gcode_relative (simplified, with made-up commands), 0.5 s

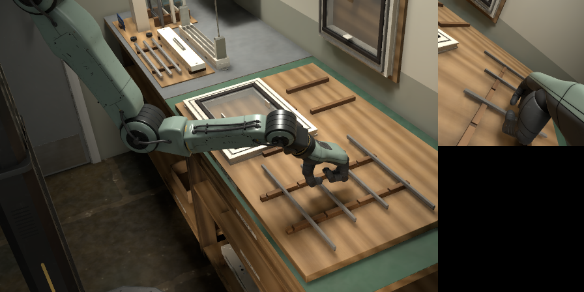R 632 -272 62, 4 0 -100, 100 -6 4, 6, tips 22 38 129, 24 73 131, 8 52 90, -13 48 80. Base. Camera 39 -1225 979, 25 78 -57, 92 -37 -10

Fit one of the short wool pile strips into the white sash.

G91 G1 X-2.1 Y-10.4 Z-7.1 A0.0 B0.0 C0.0 S4.0
M100 (thumb) -0.5 -0.2 1.1
M100 (index) -0.4 3.1 0.8
